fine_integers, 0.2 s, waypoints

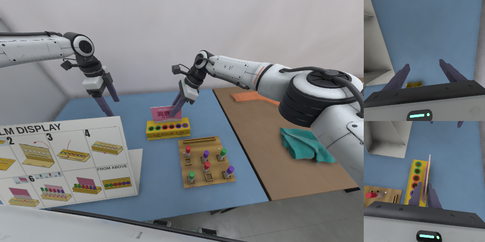R 551 115 100, -14 48 -87, 97 26 -1, 20. L 530 390 118, 1 1 -100, 96 27 1, 102. Base. Head 8 48. Camera 148 11 499, 66 9 -74, 14 -99 0
55081,11511,9989,-16403,-21322,-4265,1958,53043,39036,11829,18962,24995,228,10158,0,0,0,1407,8378

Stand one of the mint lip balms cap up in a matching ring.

55602,9261,12988,-16402,-21313,-4272,1958,53032,39009,11858,18965,24995,236,10158,-6,0,1,1389,8361
